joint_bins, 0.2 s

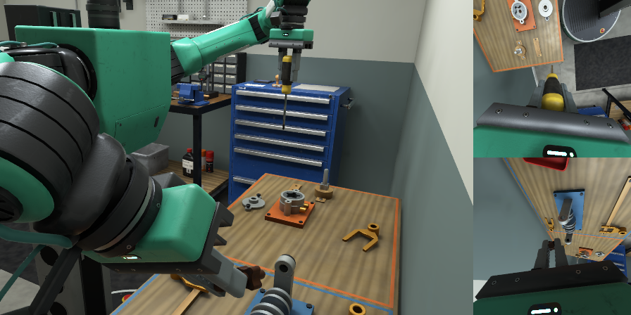R joints 100 93 -94 101 121 -63 99, 534 -515 184, 45 52 -73, -89 24 -38, 11. L joints 119 49 -91 115 -65 101 131, 469 212 304, 0 1 -100, -89 46 0, 29. Torso joints 607. Base. Camera 616 -777 398, -26 91 -32, 96 29 4

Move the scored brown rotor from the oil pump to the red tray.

116 127 120 101 156 128 117 0 128 128 128 128 128 128 128 0 128 128 128 128
